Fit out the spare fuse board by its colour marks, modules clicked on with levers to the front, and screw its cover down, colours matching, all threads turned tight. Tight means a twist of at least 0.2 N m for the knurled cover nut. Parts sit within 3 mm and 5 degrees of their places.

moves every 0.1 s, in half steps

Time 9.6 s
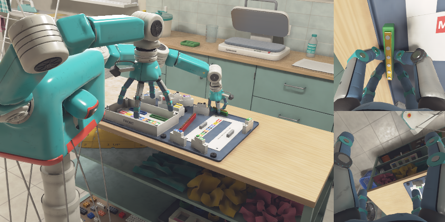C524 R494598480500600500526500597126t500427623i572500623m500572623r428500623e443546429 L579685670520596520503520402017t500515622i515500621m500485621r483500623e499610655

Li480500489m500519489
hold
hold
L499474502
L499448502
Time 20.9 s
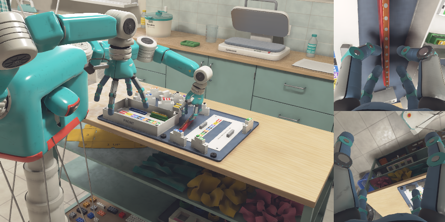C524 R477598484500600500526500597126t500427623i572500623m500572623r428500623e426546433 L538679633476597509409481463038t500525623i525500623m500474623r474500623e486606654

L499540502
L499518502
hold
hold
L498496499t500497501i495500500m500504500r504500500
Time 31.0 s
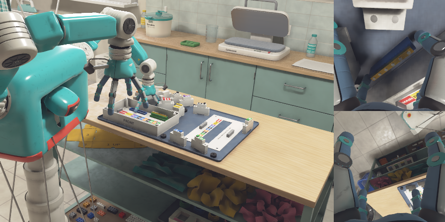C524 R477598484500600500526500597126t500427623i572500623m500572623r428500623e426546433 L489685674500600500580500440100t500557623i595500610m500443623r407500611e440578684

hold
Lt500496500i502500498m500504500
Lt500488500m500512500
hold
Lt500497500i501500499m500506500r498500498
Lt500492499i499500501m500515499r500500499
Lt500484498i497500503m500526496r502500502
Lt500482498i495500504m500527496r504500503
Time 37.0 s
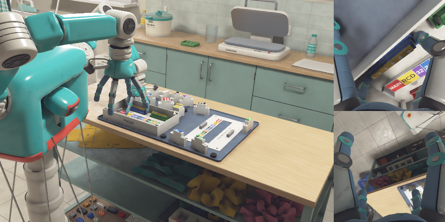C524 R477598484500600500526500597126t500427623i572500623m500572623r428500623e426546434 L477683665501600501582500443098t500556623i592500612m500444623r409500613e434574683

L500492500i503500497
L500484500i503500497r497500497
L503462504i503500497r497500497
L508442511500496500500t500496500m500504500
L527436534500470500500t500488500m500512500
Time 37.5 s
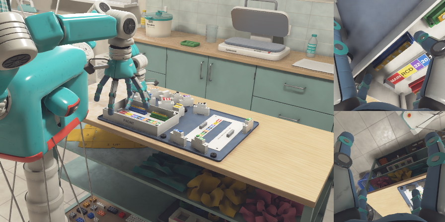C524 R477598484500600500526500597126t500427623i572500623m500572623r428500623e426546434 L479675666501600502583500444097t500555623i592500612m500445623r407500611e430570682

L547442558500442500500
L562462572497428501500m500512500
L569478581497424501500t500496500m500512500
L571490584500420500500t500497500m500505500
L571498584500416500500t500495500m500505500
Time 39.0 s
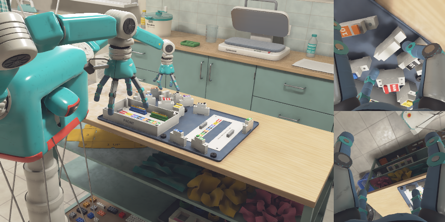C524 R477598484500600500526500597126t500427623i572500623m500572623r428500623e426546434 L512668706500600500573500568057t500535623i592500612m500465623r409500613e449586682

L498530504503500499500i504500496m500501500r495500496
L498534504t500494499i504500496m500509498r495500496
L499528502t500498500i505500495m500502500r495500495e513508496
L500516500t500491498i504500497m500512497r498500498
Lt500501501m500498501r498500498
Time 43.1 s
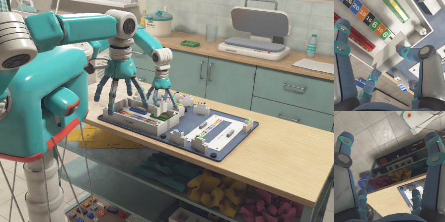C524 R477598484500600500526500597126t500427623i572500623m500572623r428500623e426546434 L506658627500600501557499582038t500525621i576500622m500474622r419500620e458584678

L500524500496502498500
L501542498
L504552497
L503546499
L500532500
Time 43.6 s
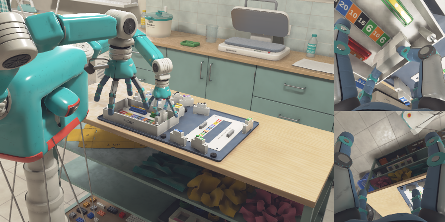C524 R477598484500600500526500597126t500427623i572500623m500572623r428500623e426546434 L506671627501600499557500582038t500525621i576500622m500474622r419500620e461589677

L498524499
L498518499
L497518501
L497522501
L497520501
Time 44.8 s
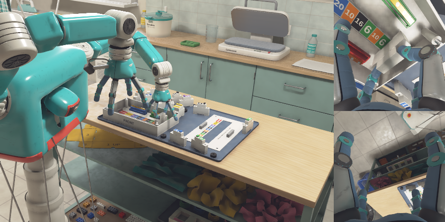C524 R477598484500600500526500597126t500427623i572500623m500572623r428500623e426546434 L506673627501600499557500582041t500527622i577500621m500473622r419500620e462591677

L500492500t500503500m500498500
L506474492500502500500m500498500
L516458479500510500500t500503500i501500499m500497500r499500499
L531464458502542501500t500504501i510500494m500495501r492500495
L546478438502572501500t500504501i514500492r491500494
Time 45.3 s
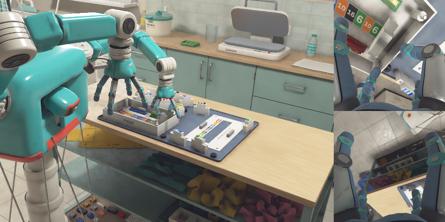C524 R477598484500600500526500597126t500427623i572500623m500572623r428500623e426546434 L512667620501600499574500567050t500532622i581500619m500468623r415500618e465591675

L558490424500584500500t500504501i514500491r491500494e572528445
L564496416500586500500i511500492m500498500r495500496e575526433
L564498416501588498500i505500496m500498500
L561500417501588498500r497500497
L560500419500588500500i503500497r496500497
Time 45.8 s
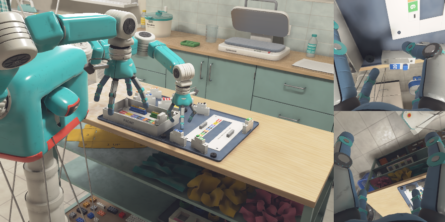C524 R477598484500600500526500597126t500427623i572500623m500572623r428500623e426546433 L529667597500600499600500492056t500535623i593500611m500465623r411500614e485598657

L563500418500588500500i503500497r496500497
L564500416501588498500i503500497
L559500420501584498500i502500498r497500497
L547498436501566498500r497500497
L532498456501546498500r497500497
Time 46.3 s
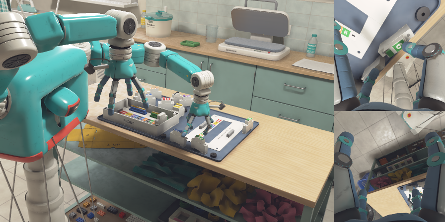C524 R477598484500600500526500597126t500427623i572500623m500572623r428500623e426546433 L545668577499600500569501428056t500535623i592500612m500465623r408500612e496603632

L516498479501526498500i502500498r498500498
Li504500496r496500496
hold
L499498502
hold
L498500499
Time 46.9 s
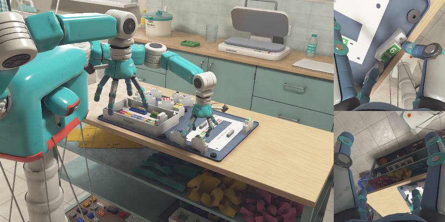C524 R477598484500600500526500597126t500427623i572500623m500572623r428500623e426546433 L546668575500600501564500423056t500535623i592500612m500465623r408500612e497604628

L497514501497498501500
L499530502t500498500m500502500
L499534502498500499500t500494499i504500497m500510498r497500497
L497528501t500498500i504500496m500502500r496500496
L497514501t500492498i503500498m500513497r497500497
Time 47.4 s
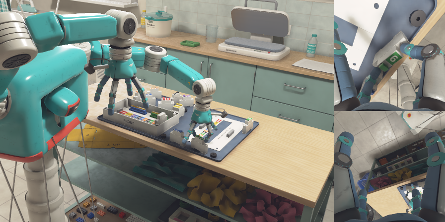C524 R477598484500600500526500597126t500427623i572500623m500572623r428500623e426546433 L546675576500600499564499423049t500532622i593500611m500469622r408500612e497608628

Lt500502501i502500498m500497501
hold
Lt500496499m500507498r496500496
Lt500477490i497500503m500532484r498500498
Lt500464479i495500504m500547465r501500500
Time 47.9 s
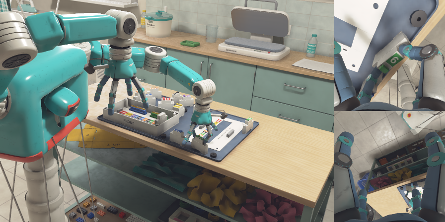C524 R477598484500600500526500597126t500427623i572500623m500572623r428500623e426546433 L546676575500600499564499423040t500528622i596500609m500474622r409500613e497608628

Lt500493498i499500500m500510497r496500496
Lt500478490i499500501m500530484r497500497
Lt500466478i495500504m500543465r498500499
Lt500464474i495500504m500546459r502500501
Lt500463474r503500502
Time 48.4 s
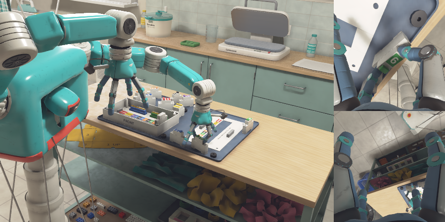C524 R477598484500600500526500597126t500427623i572500623m500572623r428500623e426546433 L546676575500600499564499423038t500526621i589500614m500475621r411500615e497608628

Lt500464475i494500504m500546459r504500503
Li494500504r506500504
hold
Li494500503r503500502
Lr502500501
Li496500502r502500501
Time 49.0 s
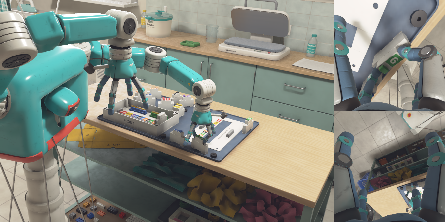C524 R477598484500600500526500597126t500427623i572500623m500572623r428500623e426546433 L546676575500600499564499423038t500526621i580500620m500475621r417500619e497608628

L496496498i495500502r501500501
Lr502500501
hold
Lt500465476r499500499
Lr500500499
L496480503r501500500
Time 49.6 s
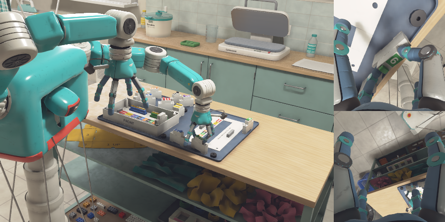C524 R477598484500600500526500597126t500427623i572500623m500572623r428500623e426546433 L546676575500600499564499423038t500526621i576500621m500475621r419500619e497608628

L495450504r503500501
L484426519500484500500r505500502
L464420542500458500500
L445432566498436499500
L432454584497420501500
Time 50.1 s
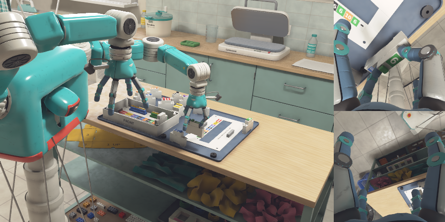C524 R477598484500600500526500597126t500427623i572500623m500572623r428500623e426546433 L539659584501600499583499444038t500526621i576500621m500475621r424500621e493599641

Re498500499 L424474594499410502500e445466602
L423484593499406502500e438466594
L423492593500406500500
L422496595500406500500
L421498596499406502500
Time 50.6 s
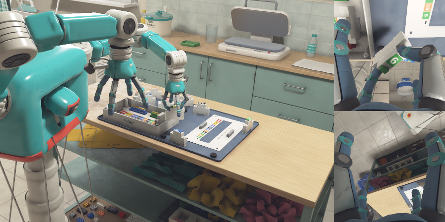C524 R477598484500600500526500597126t500427623i572500623m500572623r428500623e426546434 L518656609502600499596498528038t500526621i576500621m500475621r424500621e474590667

L422498595499406502500
L432498584499416502500
L448498565499434502500
L468498540502460501500
L485498517502484501500
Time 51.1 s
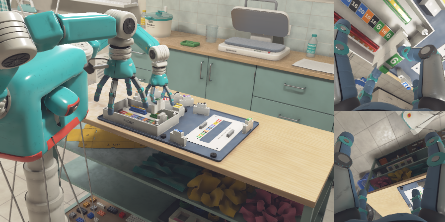C524 R477598484500600500526500597126t500427623i572500623m500572623r428500623e426546434 L502656629501600500558499582038t500526621i576500621m500475621r424500621e454582680

hold
L500496500
hold
hold
hold
L501498498
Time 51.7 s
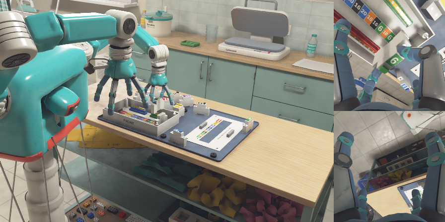C524 R477598484500600500526500597126t500427623i572500623m500572623r428500623e426546434 L502656630501600500557499582038t500526621i576500621m500475621r424500621e453581680

hold
hold
hold
L497516501498498499500
L497538501
L500554500
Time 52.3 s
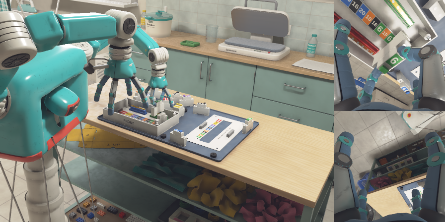C524 R477598484500600500526500597126t500427623i572500623m500572623r428500623e426546434 L502660629501600499556500583038t500526621i576500621m500475621r424500621e454583680

L504558497
L501550498
L500534500m500547458
L500522500
L500518500
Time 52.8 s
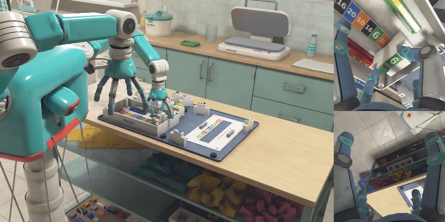C524 R477598484500600500526500597126t500427623i572500623m500572623r428500623e426546433 L502673629501600499556500583038t500526621i576500621m500475621r424500621e458588679

L499516502
L499520502
hold
Lt500465476m500546460
hold
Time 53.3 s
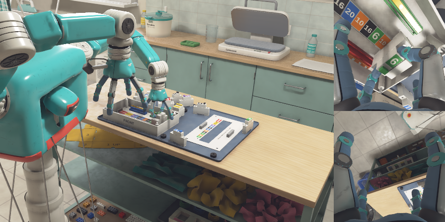C524 R476598484500600500526500597126t500427623i572500623m500572623r428500623e426546433 L502674629502600499556500583037t500525621i576500621m500475621r424500621e459589679

hold
L499510502
L499504502t500472484m500539474
L502500501t500489496m500516494
L500496500t500501500m500500501
L500496500t500502500m500499500
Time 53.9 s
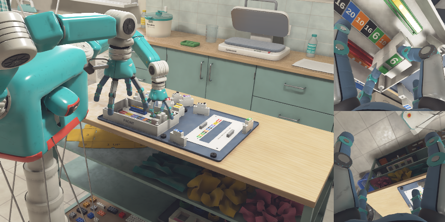C524 R477598484500600500526500597126t500427623i572500623m500572623r428500623e426546434 L502673629501600499556500583040t500527621i576500621m500473622r424500621e458589679

L500490500t500503500m500498500
L499466502
L498442512500502500500t500503500i501500499m500497500r499500499
L495452554500514500500t500502500i504500498m500497500r496500498
L492478597500526500500t500503501i510500495m500495501r490500495
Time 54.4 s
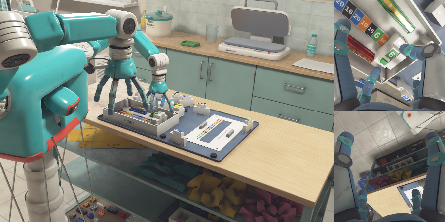C524 R477598484500600500526500597126t500427623i572500623m500572623r428500623e426546434 L502665634501600500559500580048t500531621i576500621m500470622r424500621e453583680

L492494620500532500500t500503501i515500492r485500492
L492498624500534500500m500497501r488500493
L490500623500534500500t500502501i510500493r490500493
L491502622500534500500t500502501i506500495m500498500r493500494
L491504622500534500500
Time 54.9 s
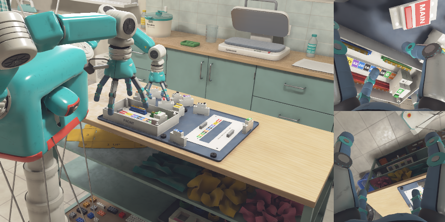C524 R477598484500600500526500597126t500427623i572500623m500572623r428500623e426546434 L500665667501600499581500559055t500534623i593500612m500466623r407500612e438575683

L493506622502536501500i503500497m500499500
L493506622502536501500i503500497e494508503
L491506622500534500500i503500497r499500499
L492504620501534498500
L491504617503534499500
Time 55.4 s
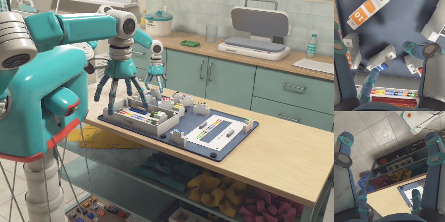C524 R477598484500600500526500597126t500427623i572500623m500572623r428500623e426546434 L498667701500600499595500530057t500535623i594500611m500465623r404500609e438576683

L494504594503528499500
L495502565502520501500
L498500535
hold
hold
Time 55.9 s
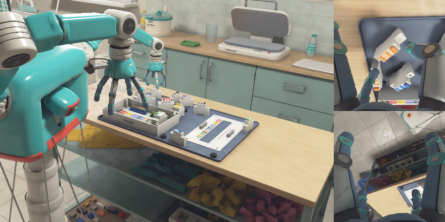C524 R477598484500600500526500597126t500427623i572500623m500572623r428500623e426546434 L497668716500600500599500516057t500535623i594500611m500465623r404500608e442580684

hold
L497514501501500498500
L497530501t500498500i503500497m500502500
L498534499t500493498i502500498m500510498r501500501
L500528500t500498500i503500497m500502500r499500500
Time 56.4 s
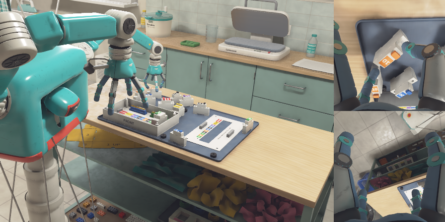C524 R477598484500600500526500597126t500427623i572500623m500572623r428500623e426546434 L497673716500600500599500516053t500533623i593500611m500467623r404500609e443582684

L500514500t500492498i502500498m500512497r501500501
Lt500502501i503500497m500497501r499500500
L498498499
Lt500495499m500508498
Lt500477490i501500499m500532484r503500503
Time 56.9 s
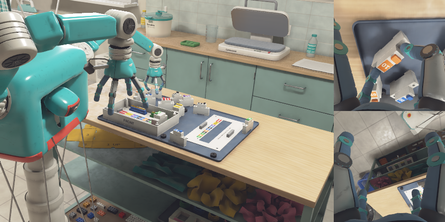C524 R477598484500600500526500597126t500427623i572500623m500572623r428500623e426546434 L497675716500600500599500516047t500531623i593500612m500470623r404500609e444583684

Lt500464478i499500501m500546465r504500504
Lt500492498i503500497m500510497r499500499
Lt500478489i502500498m500530484r501500500
Lt500466477i499500500m500543465r502500502
Lt500463474i497500503m500546459r505500504
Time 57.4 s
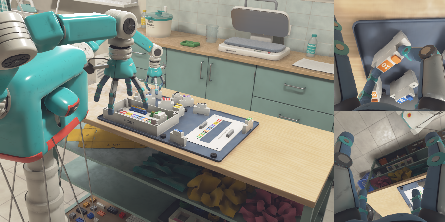C524 R477598484500600500526500597126t500427623i572500623m500572623r428500623e426546434 L497676716500600500599500516038t500527622i590500614m500475621r407500611e444583684

Li496500503r505500504
Lt500464475r505500504
Li498500502r506500504
Li497500502r506500504
L498482495
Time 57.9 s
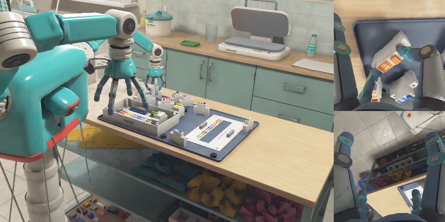C524 R477598484500600500526500597126t500427623i572500623m500572623r428500623e426546434 L497676716500600500599500516038t500526621i586500617m500475621r415500617e444583684

L499454484i499500501r504500502
L500436462500522500500
L498434434500558500500r503500502
L499442411498582499500t500465476r504500502
L499452394498592499500
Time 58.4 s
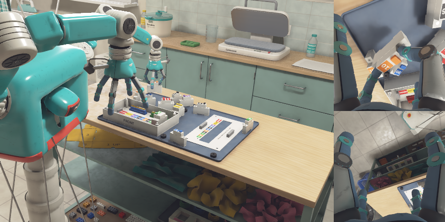C524 R477598484500600500526500597126t500427623i572500623m500572623r428500623e426546434 L497663705500600500599500487038t500526621i584500618m500475621r419500619e435574683

L499464385500594500500e470486500
L501474381500594500500
L501482381500592500500r502500501
L500490383500592500500
L501496381499594502500
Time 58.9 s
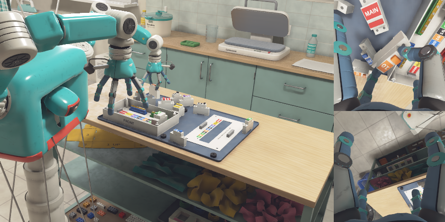C524 R477598484500600500526500597126t500427623i572500623m500572623r428500623e426546434 L497655673501600500552500414038t500526621i585500618m500475621r423500621e432572683

L501498381499594502500
L501498381498594499500
L500498383498594499500
L500498396500582500500
L501496420500562500500
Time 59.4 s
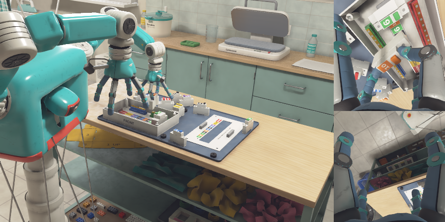C524 R477598484500600500526500597126t500427623i572500623m500572623r428500623e426546434 L498656638500600500459500409038t500526621i585500618m500475621r424500622e445578682

L501496451499538502500
L498498481499516502500
hold
hold
hold
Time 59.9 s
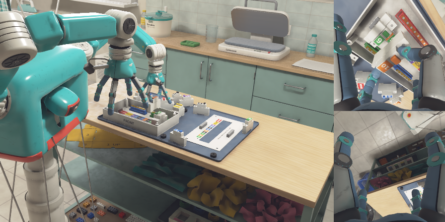C524 R477598484500600500526500597126t500427623i572500623m500572623r428500623e426546434 L498656632499600499444499417038t500526621i585500618m500475621r424500622e449580681

hold
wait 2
L499518502
L499538502501500498500
L503554499
L504560497
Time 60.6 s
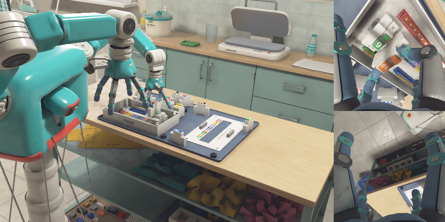C524 R477598484500600500526500597126t500427623i572500623m500572623r428500623e426546434 L498663632500600500444500417038t500526621i585500618m500475621r424500622e452582681

L501550498
L500534500
L500524500
L498518499
L499516502
